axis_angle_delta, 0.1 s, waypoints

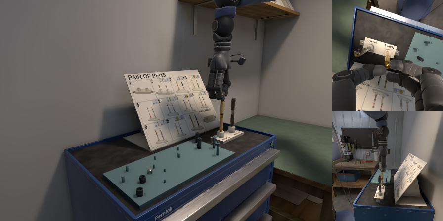R 648 -342 164, 0 0 -100, -6 100 0, 2, tips 0 -15 158, 15 12 160, -15 8 158. Base. Camera 304 400 312, 62 -75 -23, -77 -63 -2

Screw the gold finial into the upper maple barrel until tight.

position: 0.0 -0.4 -0.1; rotation: 0.00 0.00 -1.00 23.8; gripper: 0.0; thumb: 0.0 0.3 -0.2; index: 0.0 -0.5 -0.3; middle: 0.0 0.1 0.1
base: 0.0 0.0 0.0
